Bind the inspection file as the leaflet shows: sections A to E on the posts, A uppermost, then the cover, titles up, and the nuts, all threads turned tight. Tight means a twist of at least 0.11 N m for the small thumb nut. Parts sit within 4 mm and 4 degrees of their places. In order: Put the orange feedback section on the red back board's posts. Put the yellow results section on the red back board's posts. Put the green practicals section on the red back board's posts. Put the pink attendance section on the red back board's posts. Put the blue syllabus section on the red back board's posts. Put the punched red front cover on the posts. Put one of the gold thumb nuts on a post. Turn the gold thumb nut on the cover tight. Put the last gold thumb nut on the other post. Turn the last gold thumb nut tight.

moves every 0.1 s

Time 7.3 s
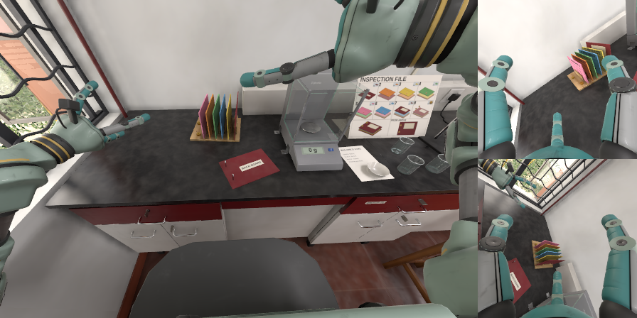C546 R515512327420516558550464579142t500418647i571541647m429541647e614546309 L418556351526507596597499474142t500582647i571459647m429459647e372600254 E497545

R501499499 L501499499
R501497499 L500496499
R501491499e500494500 L500491499e501493502
R500483498e500486501 L500483498e501485501
R500474498e499477501 L501474498e501476501
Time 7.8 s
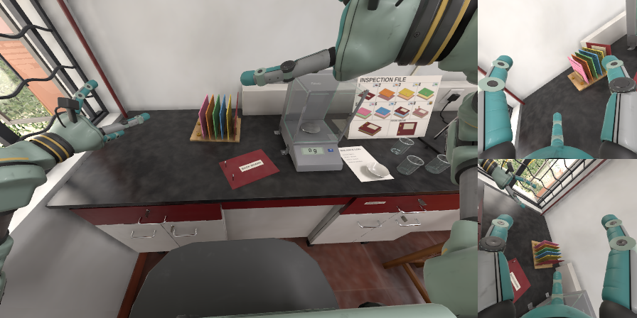C546 R515512327420516558550464579142t500418647i571541647m429541647e614545309 L418556351526507596597499474142t500582647i571459647m429459647e371599254 E497545

R500467498e499471501 L501467498e500469503
R501464498e499469501 L501464499e499467504
R501466499e499470500 L501466499e500468503
R501469499e500471500 L501468499e500470502
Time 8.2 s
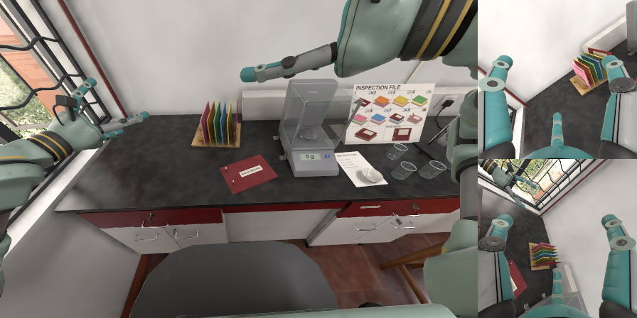C546 R515511327420516558550464579142t500418647i571541647m429541647e614544309 L418555351526507596597499474142t500582647i571459647m429459647e371598255 E497545

R501471499e500473500 L501471499e501472501
R501471498e500473500 L501470498e501472501
R501470498e500473500 L501469498e501472501
R500470498e500473500 L500469498e501472501
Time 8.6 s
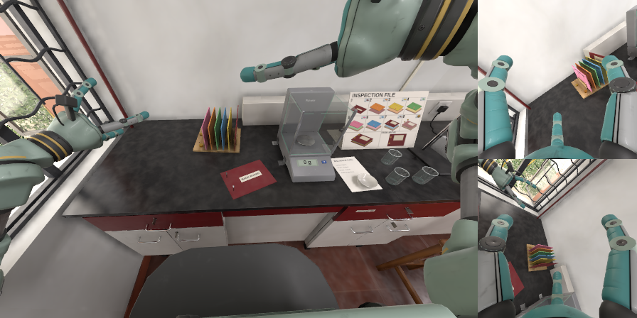C546 R515511327420516558550464579142t500418647i571541647m429541647e614544309 L418555351526507596597499474142t500582647i571459647m429459647e371598254 E497545

R500470498e500473500 L500470499e501472501
R500474499e500476500 L500475499e502476500
R501481499e501483500 L501481499e504482498
R501490499
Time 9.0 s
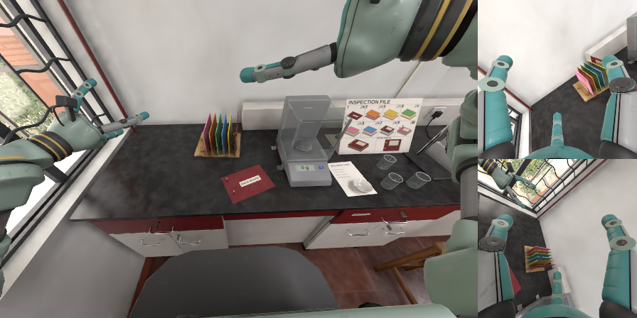C546 R515511327420516558550464579142t500418647i571541647m429541647e614545309 L418555351526507596597499474142t500582647i571459647m429459647e371599254 E497545

hold
hold
hold
hold
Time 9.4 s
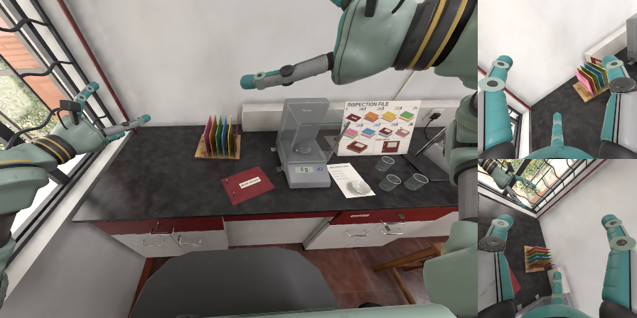C546 R515513327420516558550464579142t500418647i571541647m429541647e614546309 L418557351526507596597499474142t500582647i571459647m429459647e372600253 E497545

hold
hold
B500501497
B501504490
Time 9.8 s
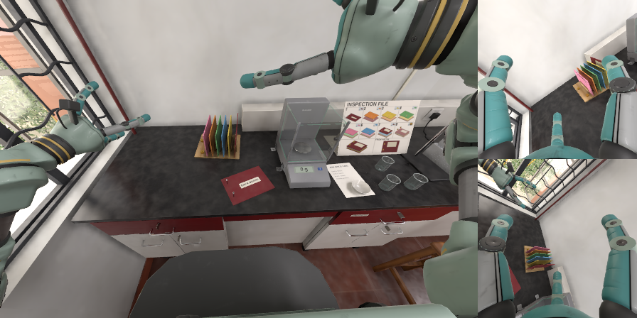C546 R515513327420516558550464579142t500418647i571541647m429541647e614546309 L418557351526507596597499474142t500582647i571459647m429459647e372600253 E497545

B502507480
B503511469
B504515458
B505519449
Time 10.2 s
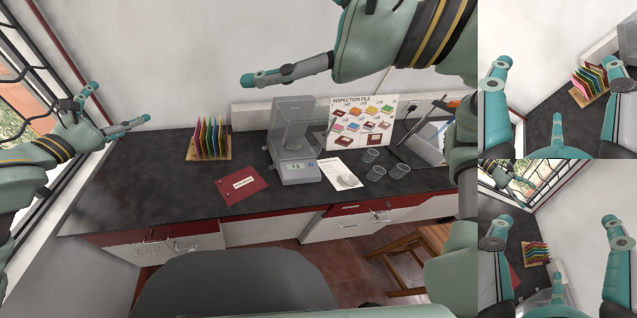C546 R515513327420516558550464579142t500418647i571541647m429541647e613546311 L418557351526507596597499474142t500582647i571459647m429459647e372600251 E497545

B505521440
B506524433
B507526427
B509528422
